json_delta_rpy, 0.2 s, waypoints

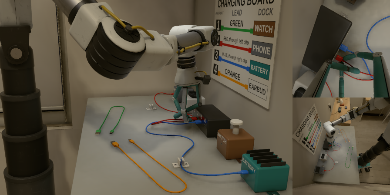R 518 -234 10, 15 0 -99, -94 30 -14, 41, tips 0 53 154, 9 8 173, -12 8 174. Base. Camera -8 -1017 362, 40 88 -27, 91 -41 0

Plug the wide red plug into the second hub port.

{"arm": {"position": {"x": -0.4, "y": -0.2, "z": -0.3}, "grip": 0.26, "thumb": {"thumb_x": 0.0, "thumb_y": 0.1, "thumb_z": 0.1}, "index": {"index_x": 4.5, "index_y": -0.3, "index_z": 1.8}, "middle": {"middle_x": -4.0, "middle_y": 2.0, "middle_z": 2.0}}, "base": {"forward": 0.0, "left": -0.1, "turn_left": 0.0}}
